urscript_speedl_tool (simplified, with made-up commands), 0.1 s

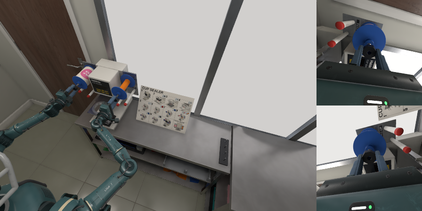R -264 762 685, 32 0 95, 0 100 0, 34. L -558 763 783, 32 0 95, 0 -100 0, 34. Base. Camera 1077, 2 76 64, 100 -3 0

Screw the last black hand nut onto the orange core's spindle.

right: speedl(in_tool([0.000, 0.001, 0.007, 0.00, 0.00, 0.00]), a=5)
right: rq_move(255)
left: speedl(in_tool([0.000, 0.000, 0.000, 0.00, 0.00, 0.00]), a=5)
left: rq_move(254)
set_base([0.000, 0.000, 0.00])
